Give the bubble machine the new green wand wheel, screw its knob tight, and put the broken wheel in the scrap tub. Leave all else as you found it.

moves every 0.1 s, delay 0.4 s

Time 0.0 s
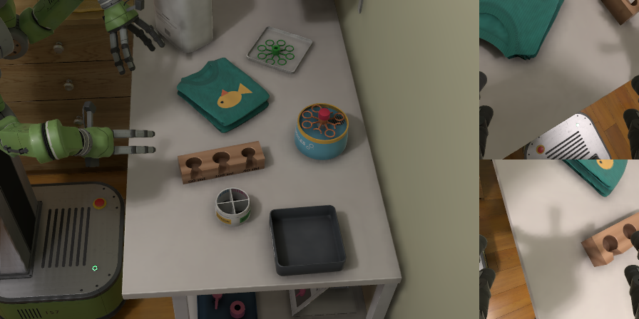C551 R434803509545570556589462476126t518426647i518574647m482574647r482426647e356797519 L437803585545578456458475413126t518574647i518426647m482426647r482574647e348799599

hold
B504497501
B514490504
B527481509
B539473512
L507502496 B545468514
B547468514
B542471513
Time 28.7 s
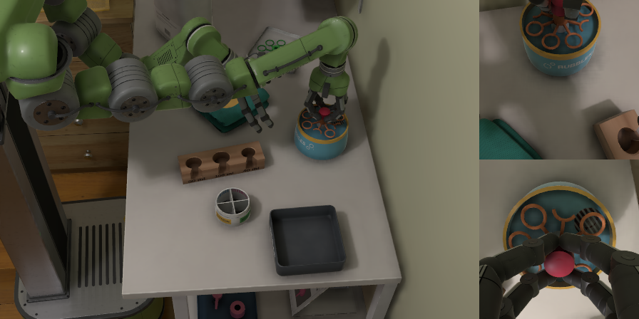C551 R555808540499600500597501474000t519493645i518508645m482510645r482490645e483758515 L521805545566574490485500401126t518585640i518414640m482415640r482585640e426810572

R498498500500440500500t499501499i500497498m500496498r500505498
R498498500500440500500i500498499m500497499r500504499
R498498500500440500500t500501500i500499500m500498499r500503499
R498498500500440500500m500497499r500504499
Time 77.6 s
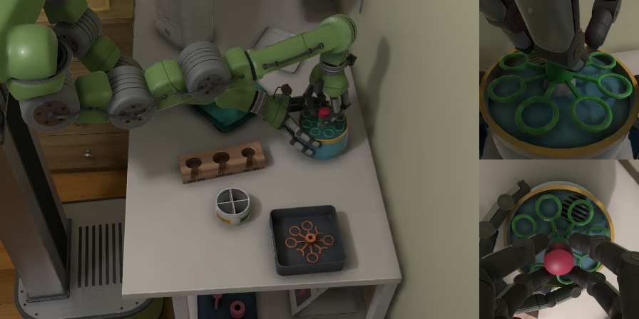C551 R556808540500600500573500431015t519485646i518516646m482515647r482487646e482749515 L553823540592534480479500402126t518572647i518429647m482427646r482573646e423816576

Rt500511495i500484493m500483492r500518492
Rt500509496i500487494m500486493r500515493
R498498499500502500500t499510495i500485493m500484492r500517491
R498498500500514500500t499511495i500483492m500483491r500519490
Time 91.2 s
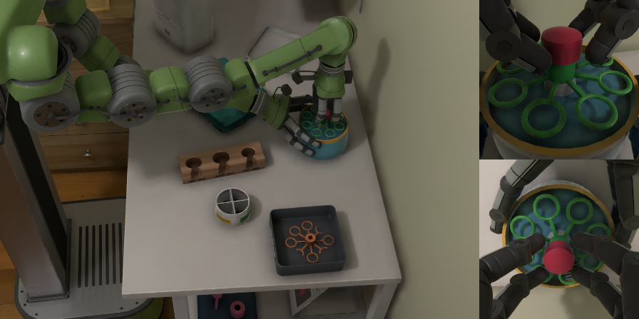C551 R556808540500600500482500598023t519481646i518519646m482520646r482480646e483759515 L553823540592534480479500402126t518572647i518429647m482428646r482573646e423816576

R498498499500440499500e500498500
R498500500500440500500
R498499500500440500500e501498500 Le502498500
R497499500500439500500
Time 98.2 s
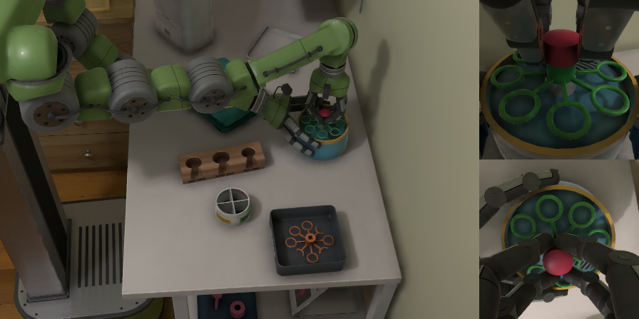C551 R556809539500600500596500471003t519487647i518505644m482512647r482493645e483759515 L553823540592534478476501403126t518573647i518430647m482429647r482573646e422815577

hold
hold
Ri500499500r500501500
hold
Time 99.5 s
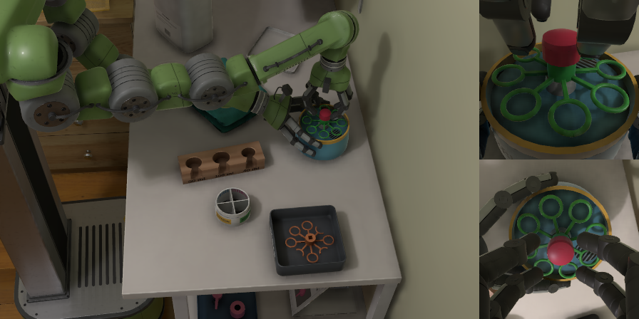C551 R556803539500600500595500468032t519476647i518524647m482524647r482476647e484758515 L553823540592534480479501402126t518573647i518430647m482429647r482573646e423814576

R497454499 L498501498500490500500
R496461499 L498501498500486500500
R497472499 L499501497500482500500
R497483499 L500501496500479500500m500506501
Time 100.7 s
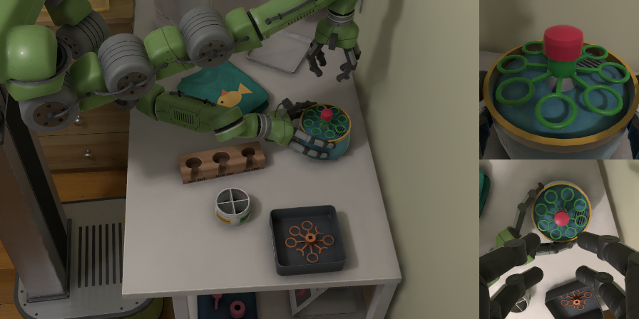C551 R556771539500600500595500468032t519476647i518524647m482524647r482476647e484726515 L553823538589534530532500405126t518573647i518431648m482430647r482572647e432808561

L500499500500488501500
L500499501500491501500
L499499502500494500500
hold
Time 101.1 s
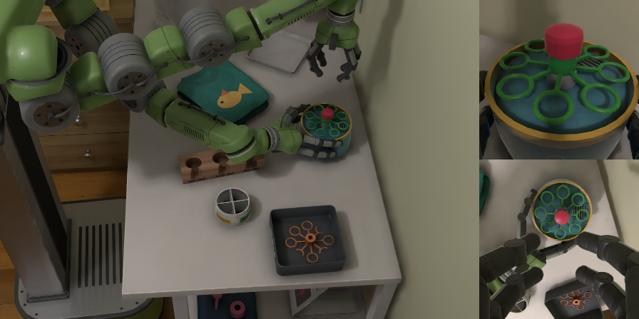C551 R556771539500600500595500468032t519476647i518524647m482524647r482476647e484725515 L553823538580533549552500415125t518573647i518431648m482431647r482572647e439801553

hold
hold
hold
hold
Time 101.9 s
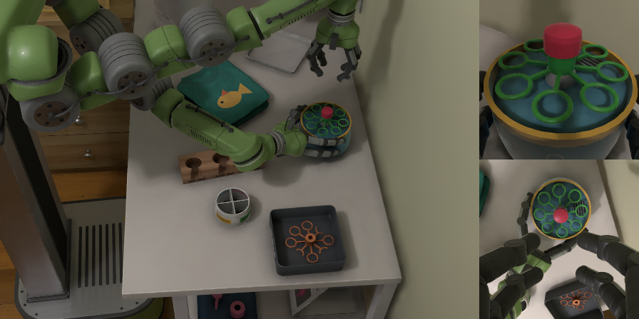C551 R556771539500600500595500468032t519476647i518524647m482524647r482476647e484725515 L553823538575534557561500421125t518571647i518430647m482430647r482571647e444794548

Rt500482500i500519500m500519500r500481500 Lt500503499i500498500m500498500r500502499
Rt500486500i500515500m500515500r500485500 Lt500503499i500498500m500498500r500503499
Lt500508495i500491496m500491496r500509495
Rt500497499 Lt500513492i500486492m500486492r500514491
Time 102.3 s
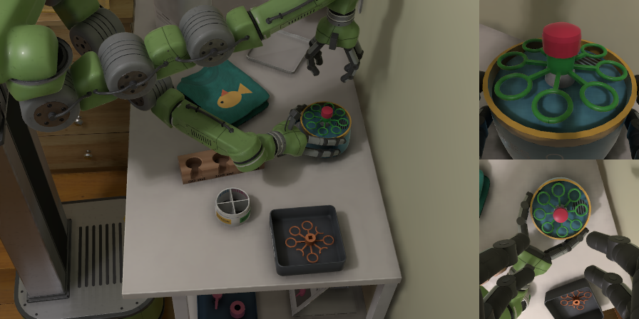C551 R556771539500600500595500468062t519461647i518538647m482538647r482462647e484725515 L553823538575534557561500421126t518573647i518428646m482428646r482572647e444793548

Lt500514490i500484490m500484490r500515490
hold
hold
hold
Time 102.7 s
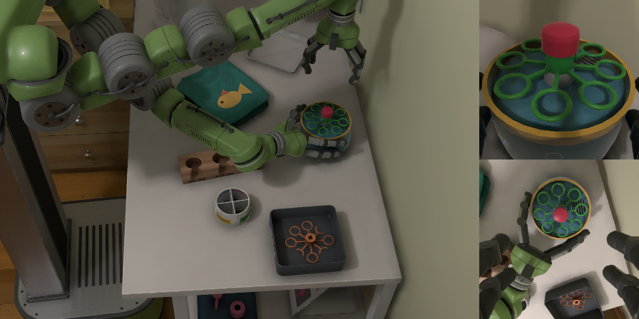C551 R556771539500600500595500468089t519447647i518552647m482552647r482448647e484725515 L553823538575534557561500421126t519579644i518423645m482423645r482578645e444793548

hold
hold
hold
hold
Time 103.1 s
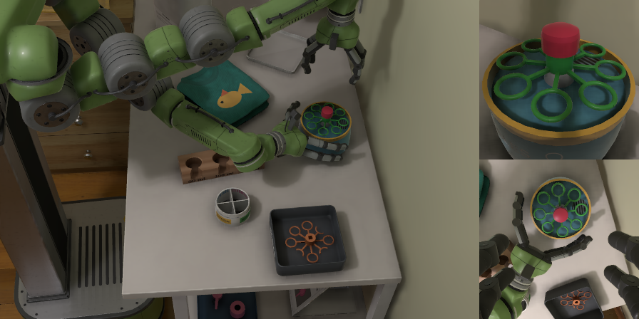C551 R556771539500600500595500468090t519447646i518553647m482553647r482447647e484725515 L553823538575534557561500421126t519591635i518410636m482409636r482590636e444793548

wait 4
L497497499499500501500
L493495496499500502500
L487490492498500503500
L481486487496500505500
L478482483495500506500
L476480482495500507500
L473480480494499508500
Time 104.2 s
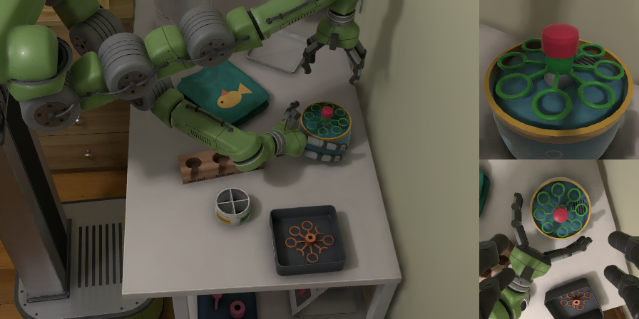C551 R556771539500600500595500468090t519447646i518553647m482553647r482447647e484725515 L552822537574535557561500421126t519591635i518410636m482409636r482590636e444793547

L469481477493499509500
L465482474493499510500
L462483472492500510500
L463483473492500510500
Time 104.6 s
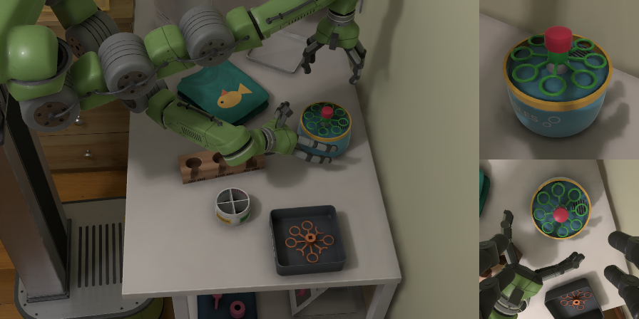C551 R556771539500600500595500468090t519447646i518553647m482553647r482447647e484725515 L543815529571546554561500420126t519591635i518410636m482409636r482590636e439793545

L465485475493499510500
L472488480494499508500e498490489
L481492487496499505500e500494492
L490496494498500503500
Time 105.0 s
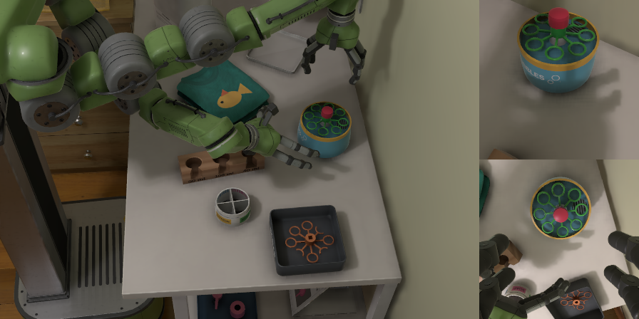C551 R556771539500600500595500468090t519447646i518553647m482553647r482447647e484725515 L528809518564561548560499420126t519591635i518410636m482409636r482590636e436790541

L496497498
L498499501
hold
hold
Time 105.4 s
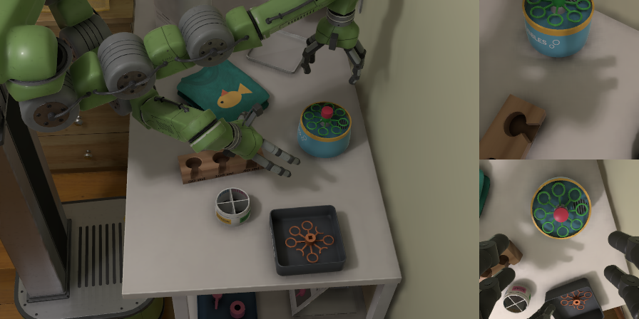C551 R556771539500600500595500468090t519447646i518553647m482553647r482447647e484725515 L519805510557569544561499421126t519591635i518410636m482409636r482590636e435788538

hold
hold
L499499502
hold
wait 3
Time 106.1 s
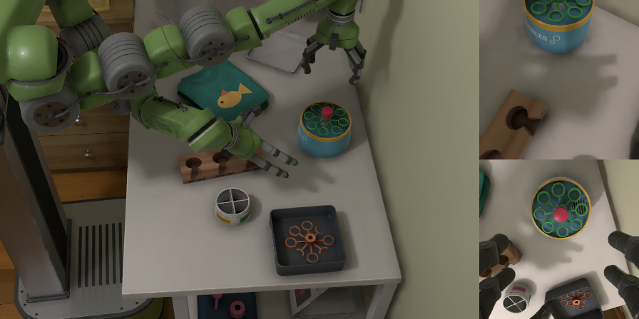C551 R556771539500600500595500468090t519447646i518553647m482553647r482447647e484725515 L518805510557570543561500421126t519591635i518410636m482409636r482590636e434787538

hold
hold
hold
hold
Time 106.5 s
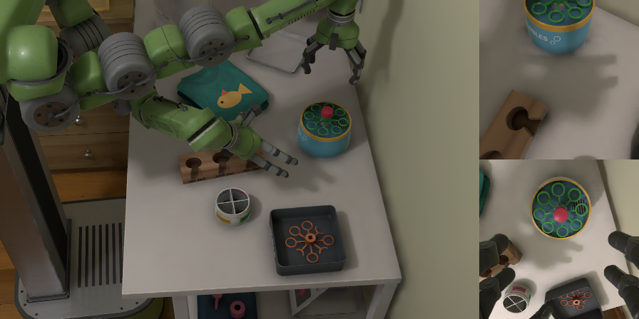C551 R556771539500600500595500468090t519447646i518553647m482553647r482447647e484725515 L518805510557570543561500421126t519591635i518410636m482409636r482590636e434787538

hold
hold
hold
hold
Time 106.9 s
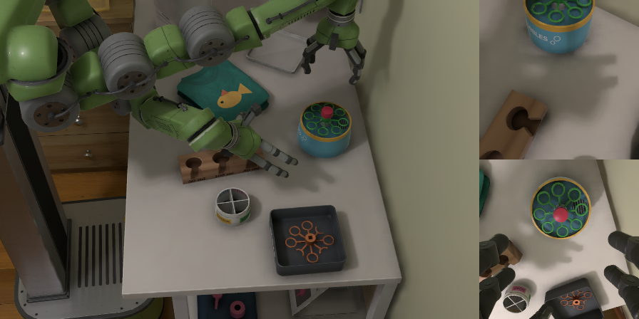C551 R556771539500600500595500468090t519447646i518553647m482553647r482447647e484725515 L518805510557570543561500421126t519591635i518410636m482409636r482590636e434787538

done
